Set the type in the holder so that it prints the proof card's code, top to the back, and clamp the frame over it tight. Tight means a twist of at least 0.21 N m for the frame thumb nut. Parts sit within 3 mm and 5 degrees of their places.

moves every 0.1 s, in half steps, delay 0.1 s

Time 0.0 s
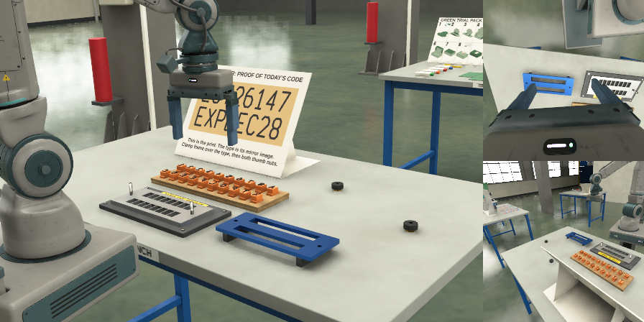C517 R477573524500600500413500550110e400480505

hold
B495500500
B484500500
B474500500
B473500500
B484500500
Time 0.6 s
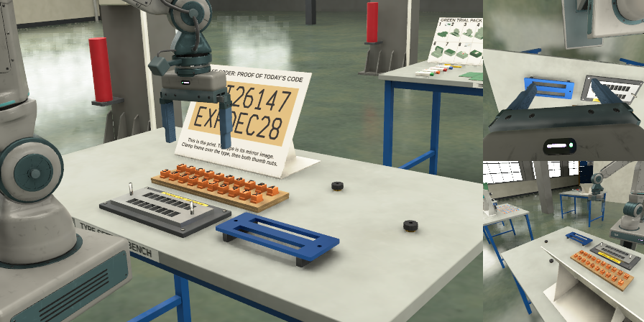C517 R473572516500600500413500550110e395480497

hold
hold
hold
hold
hold
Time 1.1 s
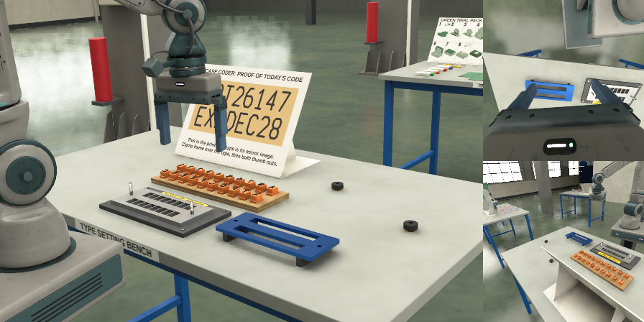C517 R473572515500600500413500550110e395480497

hold
hold
R500504510500510500500
R501508524500522500500
R500514546500532500500
